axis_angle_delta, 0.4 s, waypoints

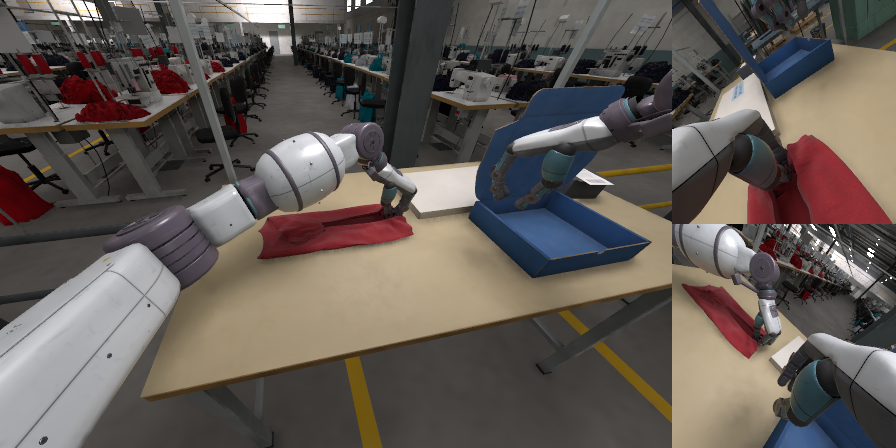R 581 -465 176, 1 0 -100, 94 34 1, 21, tips 21 37 153, 29 79 155, 6 79 154. L 753 -291 21, 0 3 -100, -1 100 3, 0, tips 21 -50 154, 30 -65 156, 5 -61 155. Base. Camera 258 -17 431, 76 -15 -63, -20 -98 0

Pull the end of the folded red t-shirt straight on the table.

right position: 0.1 0.0 0.0; gripper: 2.2; thumb: 0.0 0.0 0.0; middle: 0.0 0.0 0.0
left position: 0.0 2.5 5.2; rotation: -1.00 0.07 -0.06 6.8; gripper: 0.0; thumb: 0.4 -3.2 -1.4; index: -0.1 2.2 -1.0; middle: 0.1 1.1 -0.6
base: 0.0 0.0 0.0
